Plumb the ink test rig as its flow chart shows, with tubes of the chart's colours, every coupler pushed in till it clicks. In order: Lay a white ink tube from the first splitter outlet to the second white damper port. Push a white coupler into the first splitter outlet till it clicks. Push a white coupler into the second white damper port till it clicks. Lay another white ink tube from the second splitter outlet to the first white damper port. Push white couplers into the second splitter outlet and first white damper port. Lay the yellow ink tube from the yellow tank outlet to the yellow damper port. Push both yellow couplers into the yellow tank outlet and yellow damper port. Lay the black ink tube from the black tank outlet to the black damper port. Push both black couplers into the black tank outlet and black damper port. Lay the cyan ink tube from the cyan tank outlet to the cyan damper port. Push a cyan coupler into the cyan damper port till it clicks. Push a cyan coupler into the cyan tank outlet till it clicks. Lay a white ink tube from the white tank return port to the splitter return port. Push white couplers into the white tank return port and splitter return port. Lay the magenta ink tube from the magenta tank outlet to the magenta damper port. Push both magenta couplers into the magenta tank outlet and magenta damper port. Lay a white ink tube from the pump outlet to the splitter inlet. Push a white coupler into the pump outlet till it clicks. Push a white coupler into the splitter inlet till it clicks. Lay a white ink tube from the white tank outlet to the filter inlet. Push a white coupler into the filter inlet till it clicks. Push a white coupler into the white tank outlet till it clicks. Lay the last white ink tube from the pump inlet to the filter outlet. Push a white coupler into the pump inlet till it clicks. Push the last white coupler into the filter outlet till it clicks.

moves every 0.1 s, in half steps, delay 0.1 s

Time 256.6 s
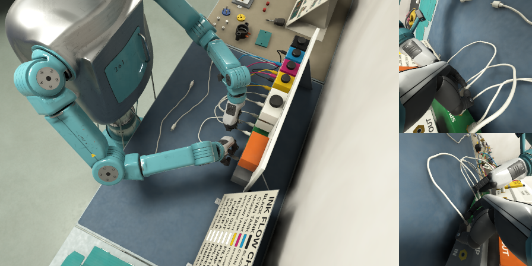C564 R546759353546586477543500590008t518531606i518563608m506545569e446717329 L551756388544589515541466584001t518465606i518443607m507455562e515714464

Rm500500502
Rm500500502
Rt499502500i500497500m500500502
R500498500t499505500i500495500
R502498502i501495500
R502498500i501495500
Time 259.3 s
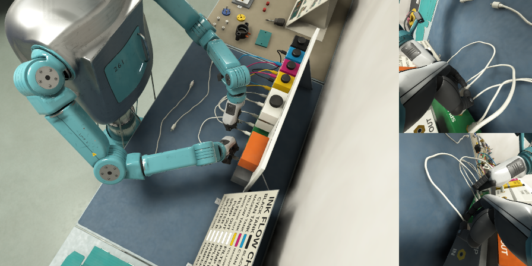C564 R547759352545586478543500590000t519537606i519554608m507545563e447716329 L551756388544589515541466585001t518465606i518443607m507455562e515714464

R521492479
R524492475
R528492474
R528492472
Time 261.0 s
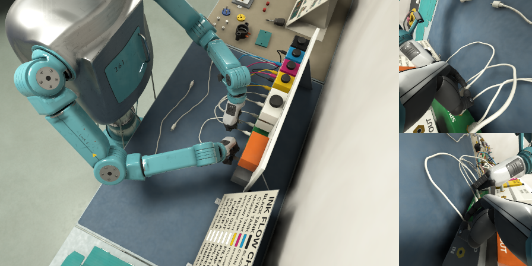C564 R547758352546586478543500590000t518537606i519554608m507545563e447716329 L552756388544589515541466584001t518465606i518443607m507455562e515714464

hold
hold
R495500503t503518489i504482487m500500501
R493498505t501508496i501493494m500499505
R487494506t500497501i499506499m500499509
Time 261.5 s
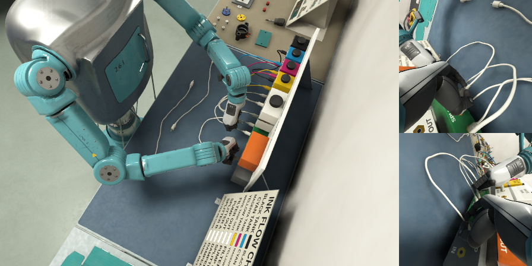C564 R547758352546586477544500590000t517537606i519554608m507545563e447716329 L552756388544589515541466584001t518465606i518443607m507455562e515714464

R481490505t500492501i499511499m500499506 L498500498
R472488496502500502500t501490501i499511499 L496502487
R468484481503500505500t500493500i499507500m499500502 L496506471
R462482470503500507500t500498500m499500504 L496510455
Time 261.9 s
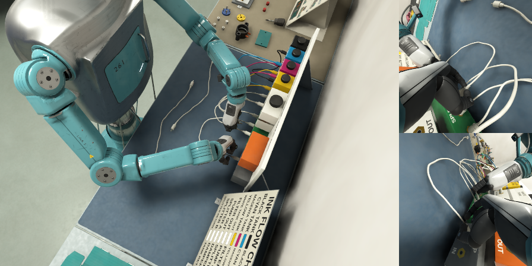C564 R543757352545586478544500590008t517531607i518563607m507544570e444717327 L551756387544589515541466584001t518465606i518443607m507455562e515714463

R456480466505500509500i500500501 L494512445
R456480468505500509500m500500502 L496510441
R462480472503500507500i500499500 L502510444
R473486480503500507500 L514508458
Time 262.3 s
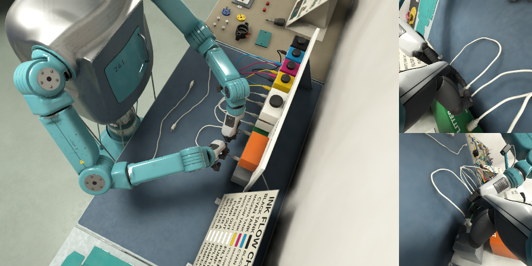C564 R534752346541589480544500590011t517529607i518566608m506543574e437715321 L550758376543589515541466584001t518465606i518443607m507455562e514712452

R481490489 L520506473t501491496i502510494m500500501
R493494495 L516502486t501492496i502509494
R498498500 Lt501493497i502508495
hold
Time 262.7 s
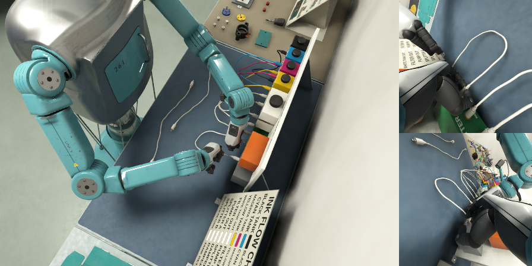C564 R530750343538590481544500590011t517529607i517566608m506543574e434714318 L553760370544589515541466584001t518465606i519443607m507455563e514708445

Lt500493497
hold
hold
hold
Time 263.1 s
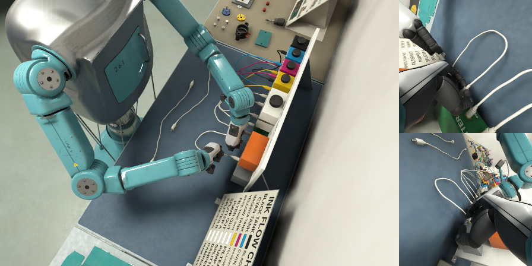C564 R530750343538591481544500590011t517529607i517566608m506543574e434714318 L554760370544589515541466584001t517465606i519443607m507455563e514708445

L502502500
L506504499
L507502497
L507502497
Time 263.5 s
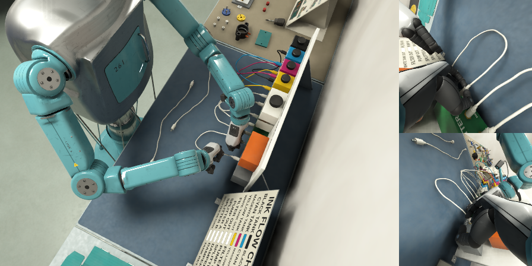C564 R530750343538590481544500590011t517529607i517566608m506543574e434714318 L554760370544589515541466584001t517465606i519443607m507455563e514708444

L507500497
L507500497
hold
hold
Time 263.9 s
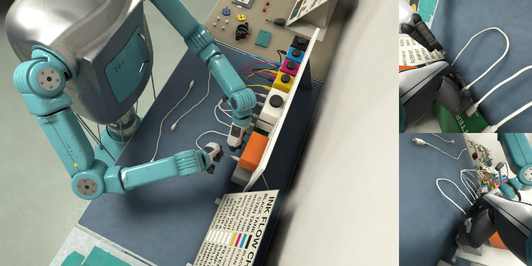C564 R530750343538590481544500590011t517529607i517566608m506543574e434714318 L555760369544589515541466584001t517465606i519443607m507455563e514707443

Lt501491496i501510494
Lt502489495i502511493
Lt502487494i503513492
Lt501488494i501512492
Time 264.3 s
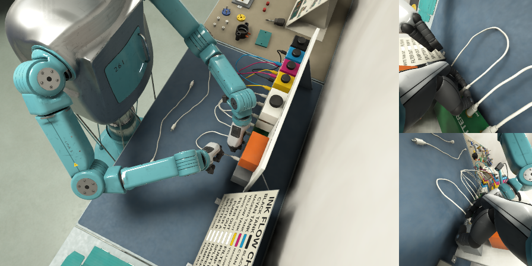C564 R530750343538590481544500590011t517529607i517566608m506543574e434714318 L556760369544589515541466585001t518465606i520443607m507455563e514707443

Lt501487493i499512492
Lt502485492i503514490
L502498500t502489495i502511493m500500499
L507494497i503512492
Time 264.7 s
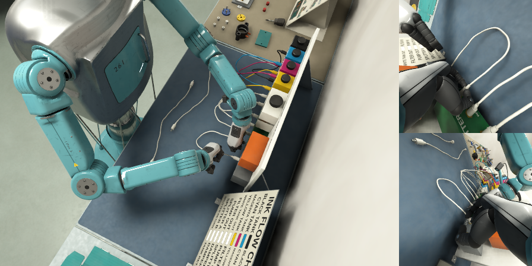C564 R530750343538590481544500590011t517529607i517566608m506543574e434714318 L555760369544589515541466584001t518465605i519443607m507455563e514707443

L511492495t502487494i503514491
L513490492t502485492i504515489
L515490492t501483491i504517488m500500501
L515490494
